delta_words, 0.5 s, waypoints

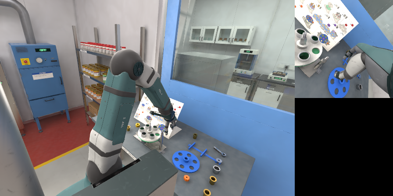R 164 533 726, 1 100 -1, 61 0 80, 36, tips 15 12 124, 15 82 126, 7 43 74. Base. Camera 729, 2 40 92, 100 -5 0

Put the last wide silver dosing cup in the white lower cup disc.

R right 167 down 32 near 79 cw 19t500500500m500500500
